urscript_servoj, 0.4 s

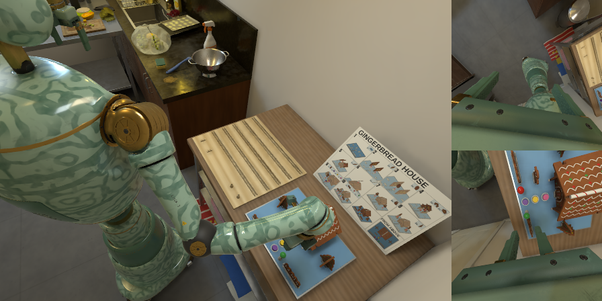R joints -31 31 77 90 92 -137 -55, 15 -683 195, 0 0 -100, 71 -70 0, 34. L joints 136 51 -110 117 158 -112 99, 347 223 520, 0 0 -100, 0 -100 0, 110. Torso joints 533. Base. Camera -287 -529 942, 62 16 -77, 29 -96 3
servoj([-0.5425, 0.5410, 1.3466, 1.5648, 1.6112, -2.3988, -0.9555]) # right
rq_move(176) # right
servoj([2.3787, 0.8822, -1.9258, 2.0426, 2.7617, -1.9582, 1.7215]) # left
rq_move(0) # left
set_torso([0.533])
set_base([0.000, 0.000, 0.0000])

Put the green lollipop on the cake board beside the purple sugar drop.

halt
